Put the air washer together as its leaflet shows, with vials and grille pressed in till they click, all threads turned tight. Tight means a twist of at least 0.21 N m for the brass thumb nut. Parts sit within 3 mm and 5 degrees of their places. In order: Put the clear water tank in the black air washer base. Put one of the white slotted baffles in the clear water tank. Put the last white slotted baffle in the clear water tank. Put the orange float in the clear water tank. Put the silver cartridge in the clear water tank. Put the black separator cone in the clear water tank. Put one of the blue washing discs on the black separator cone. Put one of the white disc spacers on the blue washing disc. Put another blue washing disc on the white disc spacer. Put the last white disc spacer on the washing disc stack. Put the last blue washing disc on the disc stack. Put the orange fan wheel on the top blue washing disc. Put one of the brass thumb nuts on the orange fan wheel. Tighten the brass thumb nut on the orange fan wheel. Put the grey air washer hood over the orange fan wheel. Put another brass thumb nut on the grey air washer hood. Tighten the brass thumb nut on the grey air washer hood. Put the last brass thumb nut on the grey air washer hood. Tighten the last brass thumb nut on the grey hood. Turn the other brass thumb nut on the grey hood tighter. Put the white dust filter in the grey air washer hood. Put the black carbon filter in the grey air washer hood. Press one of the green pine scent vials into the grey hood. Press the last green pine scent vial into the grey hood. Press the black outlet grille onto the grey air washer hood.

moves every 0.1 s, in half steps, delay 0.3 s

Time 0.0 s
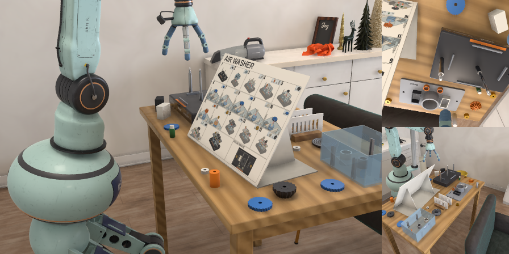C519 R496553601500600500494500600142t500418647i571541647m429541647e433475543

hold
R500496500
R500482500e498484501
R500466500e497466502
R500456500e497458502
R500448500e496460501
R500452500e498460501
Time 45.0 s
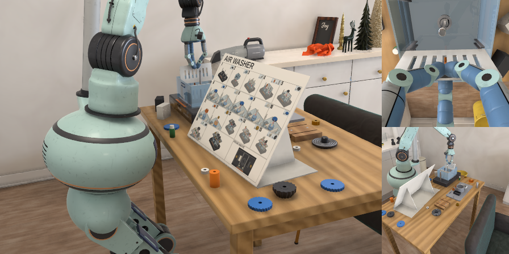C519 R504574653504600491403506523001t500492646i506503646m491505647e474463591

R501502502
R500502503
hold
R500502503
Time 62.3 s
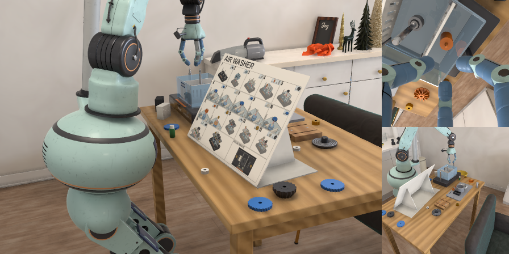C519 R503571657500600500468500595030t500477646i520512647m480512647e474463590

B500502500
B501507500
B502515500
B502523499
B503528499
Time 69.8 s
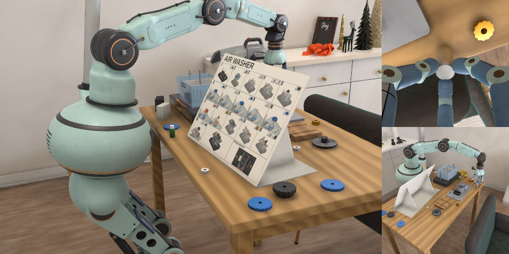C519 R586603675500600500556500583019t500482646i515509646m485509646e515520627

R491438492500502500500
R475424479
R451428461500502500500
R435436449
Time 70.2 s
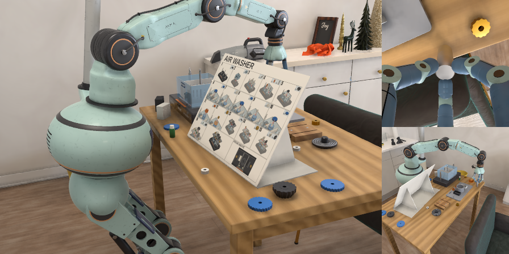C519 R586597674500600500556500583019t500482646i515508646m485509646e515518627

R426444443498504501500
R423452443
R423456443498502501500
R421458444498502501500
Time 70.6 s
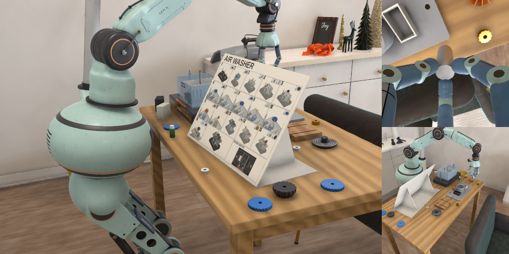C519 R572581664501600500558499581019t500482646i515508646m485509646e504489618

R417460442500504503500
R417464445
R416466443498502501500
R415468446498502501500
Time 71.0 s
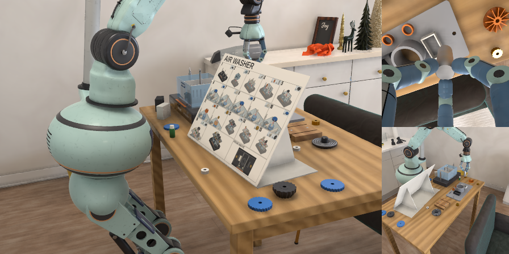C519 R557573654501600500559499581019t500482646i515508646m485509646e494474610

R415470446498504501500m507494496
R412476445
R412486445500502503500
R416508448498502504500
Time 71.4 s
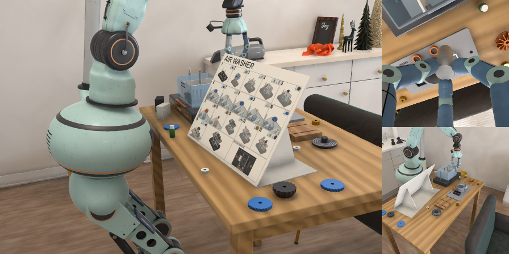C519 R539566642501600500561499579019t500482646i515508646m485509646e479461599

R425536453
R441560464498502501500
R462574479
R482566489
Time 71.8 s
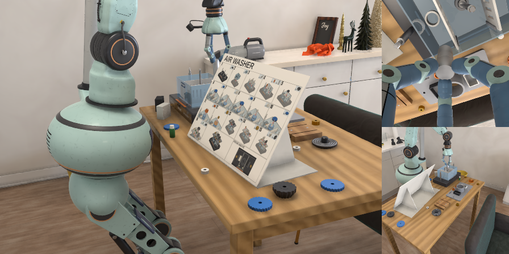C519 R520565630501600500562500578019t500482646i515508646m484508646e463453588

R494548495
R499526498
hold
hold
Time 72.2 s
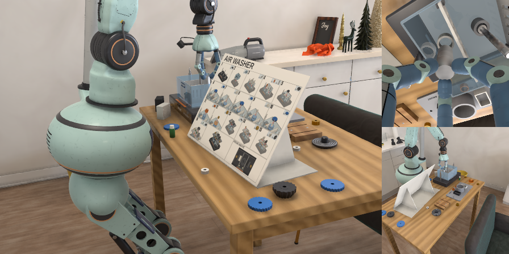C519 R513580625500600499563500578019t500482646i515508646m484508646e465454590

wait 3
R498502501
R498506501500500503500
R500508503
R501508502
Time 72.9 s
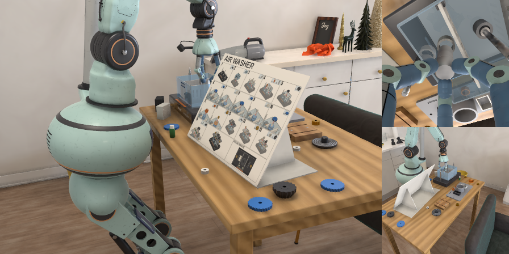C519 R513582625500600499563500578019t500482646i515508646m484508646e466454590

R500506503
hold
R500500500
hold
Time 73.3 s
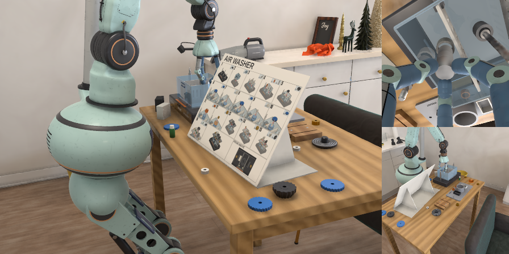C519 R513583626499600499563501578019t500482646i515508646m484508646e468455591

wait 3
R500502500
R500504500i494496497m508496496
R499504498
hold
R500502500
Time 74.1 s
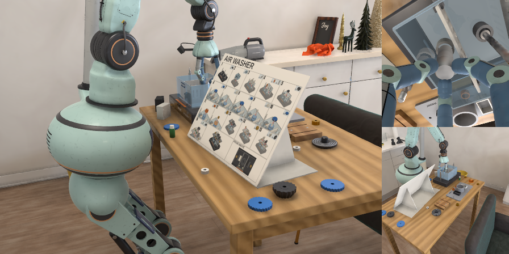C519 R513584626499600499563501578019t500482646i515508646m484508646e468455592

R500504500
hold
R500502500
R500502500
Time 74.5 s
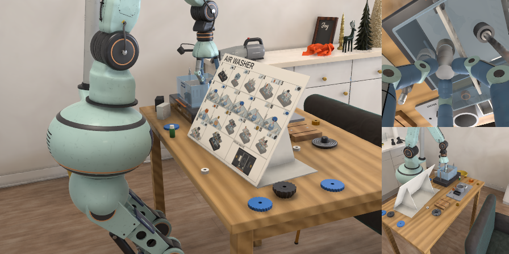C519 R512584626499600499563501578019t500482646i515508646m485509646e468455592

R500502500
R500502500
hold
hold
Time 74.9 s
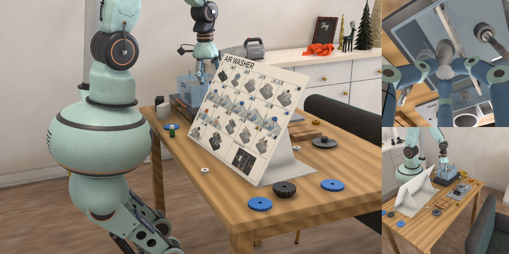C519 R512585626499600499563501578019t500482646i515508646m485509646e469455592

hold
Rt500503499i497498499m504497499
Rt500501500i499500500m501500500
Rt500498500i502501500m498501500
Rt500498500
hold
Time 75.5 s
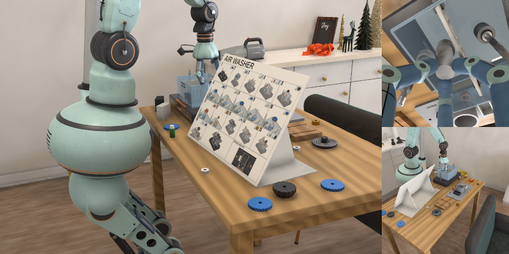C519 R512585626499600499563501578019t500482646i515508646m485509646e469455592

Ri501501500m498501500
Rt500499500i501501500
hold
Ri501501500
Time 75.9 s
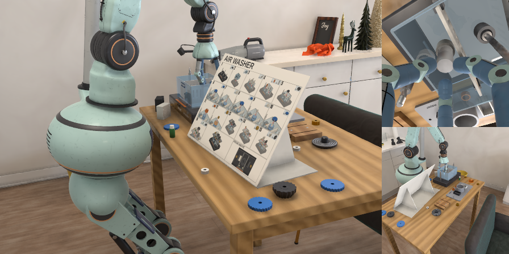C519 R512585626499600499563501578023t500480647i517509646m483510646e469455592

hold
hold
R500488500
R500470500
R500444500
